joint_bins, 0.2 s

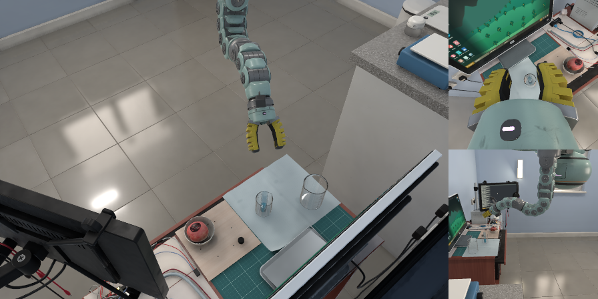R joints 69 0 5 28 3 -20 -172, 376 -422 1018, 24 -79 -57, -96 -29 0, 43. Torso joints 777. Camera 372 -1000 1711, -12 62 -77, 99 14 -4

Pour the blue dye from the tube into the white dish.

128 128 128 128 128 128 128 123 113
